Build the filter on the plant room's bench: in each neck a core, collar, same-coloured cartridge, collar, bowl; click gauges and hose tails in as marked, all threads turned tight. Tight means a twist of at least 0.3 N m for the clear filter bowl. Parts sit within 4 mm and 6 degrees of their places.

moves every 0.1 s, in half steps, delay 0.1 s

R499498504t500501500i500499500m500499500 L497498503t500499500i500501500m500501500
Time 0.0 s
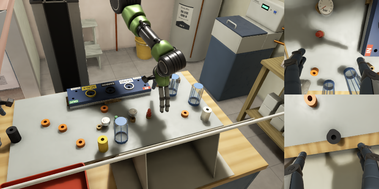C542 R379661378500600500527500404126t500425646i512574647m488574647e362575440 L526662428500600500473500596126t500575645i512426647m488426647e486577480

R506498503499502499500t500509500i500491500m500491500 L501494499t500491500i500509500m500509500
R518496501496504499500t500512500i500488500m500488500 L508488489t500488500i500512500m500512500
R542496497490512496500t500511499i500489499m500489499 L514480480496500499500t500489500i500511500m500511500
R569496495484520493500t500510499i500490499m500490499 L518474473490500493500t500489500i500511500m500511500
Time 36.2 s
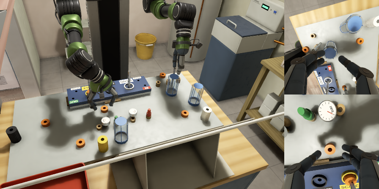C542 R466670422499600500403499474052t500465646i512534647m488534647e422599498 L547641456500600500503500400034t500526645i512475647m488475647e519603554

Re500544503 Le504542487
Re500548503 Le504546484
Re500550500 Le506548483
Re500550500 L500498503e507548482
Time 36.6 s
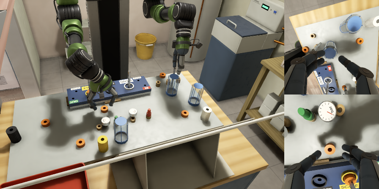C542 R466670422499600500403499474052t500465646i512534647m488534647e421606499 L547641456500600500503500400034t500526645i512475647m488475647e520610552

Re501548499 Le507548482
R500500503e500544497 Le507544482
Re501538496 Le507538482
Re501530496 L499500501e504530484
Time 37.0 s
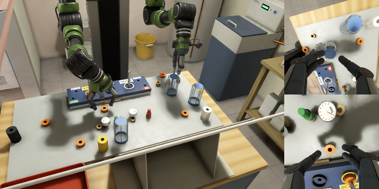C542 R466670422499600500403499474052t500465646i512534647m488534647e421614499 L547641456500600500503500400034t500526645i512475647m488475647e521618550

Le503520489
hold
hold
hold
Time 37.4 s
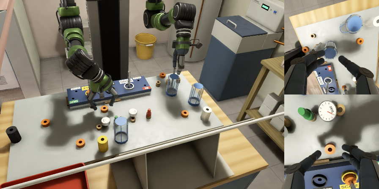C542 R466670422499600500403499474052t500465646i512534647m488534647e421619499 L547641456500600500503500400034t500526645i512475647m488475647e521623548

R503512503500498500500t500503500i500497500m500497500
R507522504t500505500i500495500m500495500
R507528504501498499500t500505500i500495500m500495500
R504524504t500505500i500495500m500495500
R501514501t500505500i500495500m500494500
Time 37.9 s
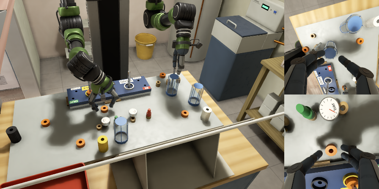C542 R467673422500600500404500473044t500469646i512530647m488530647e422619499 L547641456500600500503500400034t500526645i512475647m488475647e521623548

R500506503t500505500i500494500m500495500
Rt500505500i500494500m500495500
Rt500505500i500494500m500494500
Rt500505500i500494500m500495500
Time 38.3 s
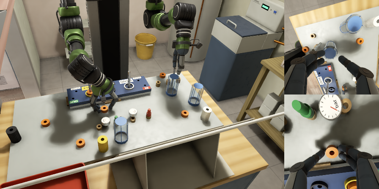C542 R467675422500600500404500473033t500474646i512524647m488525647e422619499 L547641456500600500503500400034t500526645i512475647m488475647e521623548

Rt500505500i500494500m500494500
R499498501t500501500i500494500m500499500
R499494501t500503499i500498499m500497499
R499486501t500507497i500496498m500495498
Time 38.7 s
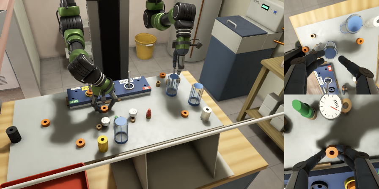C542 R467675422500600500404500473025t500478646i512519647m488521647e422619499 L547641456500600500503500400034t500526645i512475647m488475647e521623548

R500474503t500511496i500494497m500493497
R503450506t500509497
R507428513i500493498m500493498
R516406527
